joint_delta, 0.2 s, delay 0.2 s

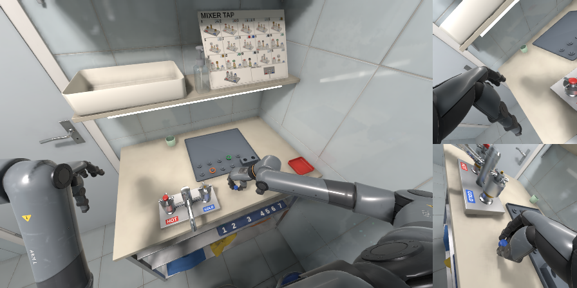R joints 16 68 -48 114 60 -33 -5, 495 -215 34, 3 3 -100, 66 75 4, 12, tips 16 29 124, 24 57 125, 6 57 125, -13 42 57. L joints 11 8 2 138 7 -112 7, 468 267 272, 0 0 -100, -100 0 0, 96, tips 17 13 122, 29 -106 123, 6 -107 125, -18 -107 121. Torso joints 761. Base. Camera 131 -22 682, 71 -19 -68, -26 -96 0

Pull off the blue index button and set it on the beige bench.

R501494497492497502497488t502513497i499493497m500493497r500499501 L500500500499500500500500 B500500500
